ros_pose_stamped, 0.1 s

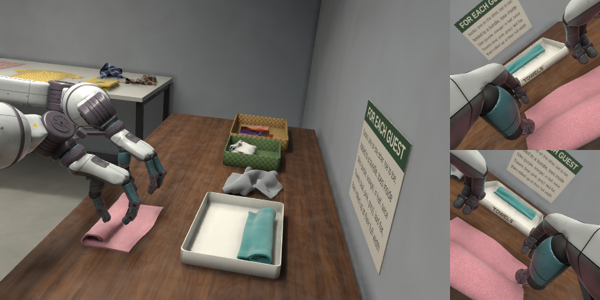R 871 -24 878, 17 -1 -99, 98 4 17, 34, tips 21 31 153, 30 85 155, 6 85 154. L 877 155 876, 17 -1 -99, -98 10 -16, 35, tips 21 -30 153, 30 -86 154, 6 -85 154. Base. Camera 1219 -923 1402, -10 94 -33, 99 13 9
right_pose: {position: {x: 0.8708, y: -0.0242, z: 0.8782}, orientation: {x: 0.689, y: 0.719, z: 0.057, w: 0.064}}
right_gripper: {position: 0.0344}
right_thumb: {thumb_x: 0.0210, thumb_y: 0.0306, thumb_z: 0.1531}
right_index: {index_x: 0.0300, index_y: 0.0854, index_z: 0.1545}
right_middle: {middle_x: 0.0058, middle_y: 0.0855, middle_z: 0.1544}
left_pose: {position: {x: 0.8769, y: 0.1554, z: 0.8764}, orientation: {x: -0.670, y: 0.738, z: -0.058, w: 0.059}}
left_gripper: {position: 0.0350}
left_thumb: {thumb_x: 0.0213, thumb_y: -0.0303, thumb_z: 0.1531}
left_index: {index_x: 0.0299, index_y: -0.0860, index_z: 0.1544}
left_middle: {middle_x: 0.0056, middle_y: -0.0853, middle_z: 0.1541}
base: {forward: 0.0000, left: 0.0000, turn_left: 0.000}

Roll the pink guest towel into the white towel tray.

right_pose: {position: {x: 0.8542, y: -0.0234, z: 0.8805}, orientation: {x: 0.687, y: 0.717, z: 0.081, w: 0.089}}
right_gripper: {position: 0.0347}
right_thumb: {thumb_x: 0.0211, thumb_y: 0.0308, thumb_z: 0.1534}
right_index: {index_x: 0.0299, index_y: 0.0854, index_z: 0.1545}
right_middle: {middle_x: 0.0058, middle_y: 0.0855, middle_z: 0.1543}
left_pose: {position: {x: 0.8598, y: 0.1554, z: 0.8797}, orientation: {x: -0.668, y: 0.735, z: -0.081, w: 0.085}}
left_thumb: {thumb_x: 0.0212, thumb_y: -0.0309, thumb_z: 0.1533}
left_index: {index_x: 0.0298, index_y: -0.0861, index_z: 0.1544}
base: {forward: 0.0001, left: 0.0000, turn_left: 0.000}
